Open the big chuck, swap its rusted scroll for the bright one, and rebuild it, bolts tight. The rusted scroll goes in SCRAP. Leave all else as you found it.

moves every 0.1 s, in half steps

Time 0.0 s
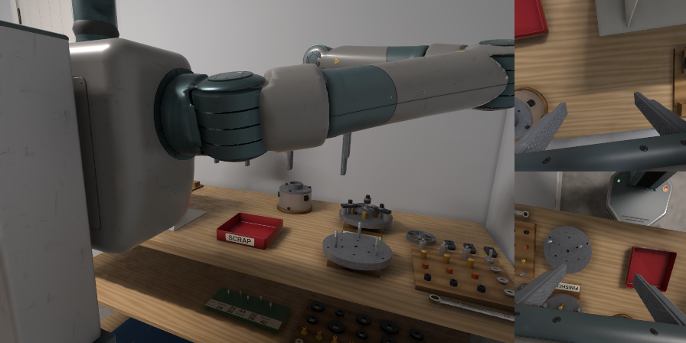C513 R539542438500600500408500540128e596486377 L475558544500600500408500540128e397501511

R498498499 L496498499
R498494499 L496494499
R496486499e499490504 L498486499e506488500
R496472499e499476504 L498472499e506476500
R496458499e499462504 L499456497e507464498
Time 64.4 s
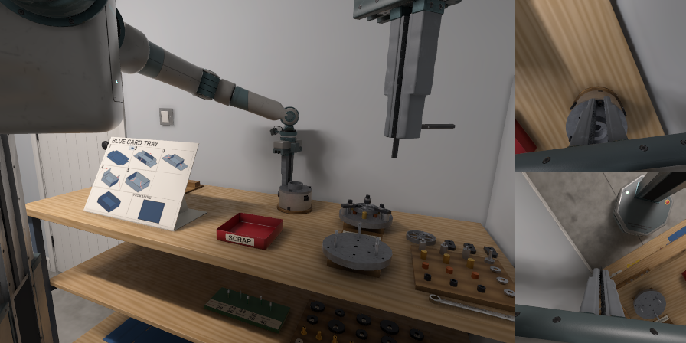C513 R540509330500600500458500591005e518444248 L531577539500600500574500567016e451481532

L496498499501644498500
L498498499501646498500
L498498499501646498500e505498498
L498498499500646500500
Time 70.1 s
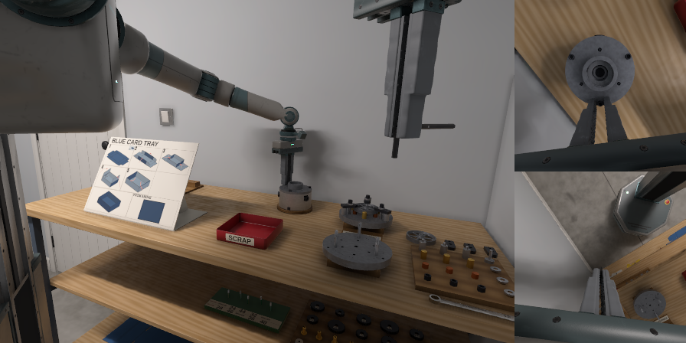C513 R540508330500600500458500591005e518444248 L531577539500600500417500444016e450482532

L498498499500644500500
L499496497498644499500
L498498499498646499500e506500496
L498498499500646500500
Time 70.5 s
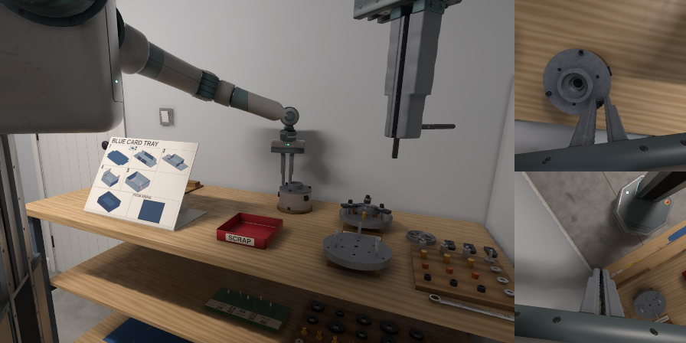C513 R540509330500600500458500591005e518444248 L531577539500600500403500525016e450482532

L498498499501646498500
L498498499500644500500e510498495
L496498499500644500500
L498496499500644500500
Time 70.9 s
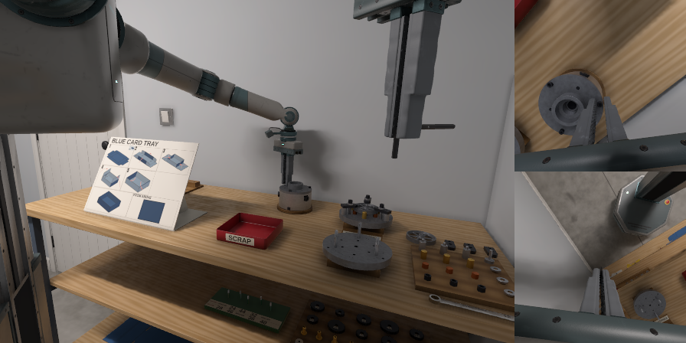C513 R540509330500600500458500591005e518444248 L531577539500600500455500589016e450481532

L498498499500646500500e510498495
L497498501500646500500
L498498499500646500500
L496498499501644498500
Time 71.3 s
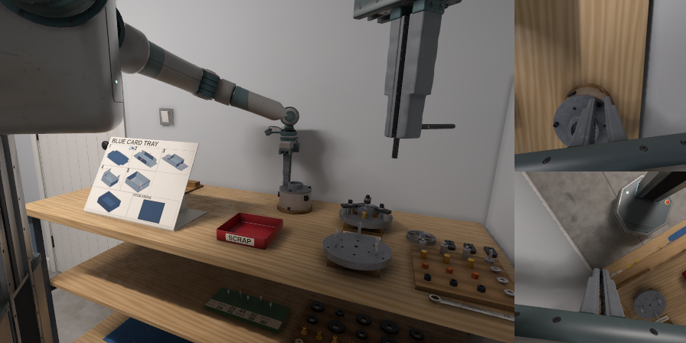C513 R540509330500600500458500591005e518444248 L531577539500600500538500592016e451481532

L496498499501644498500e507500498
L496498500501644498500
L498498499500646500500
L498498499500646500500e510498495
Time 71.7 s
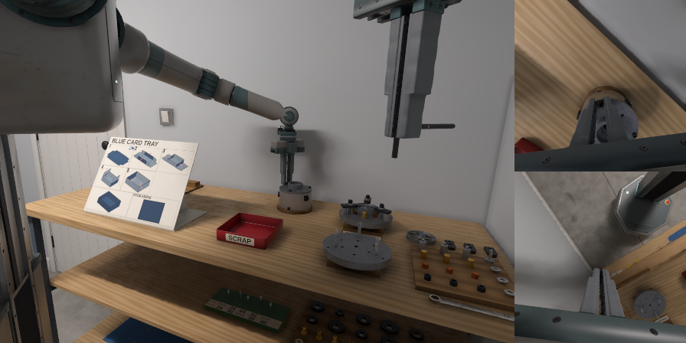C513 R540508330500600500458500591005e518444248 L531577539500600500595500532016e450481532

L498498499500646500500
L498498499500646500500
L498498499500644500500
L498498499500644500500e506500496
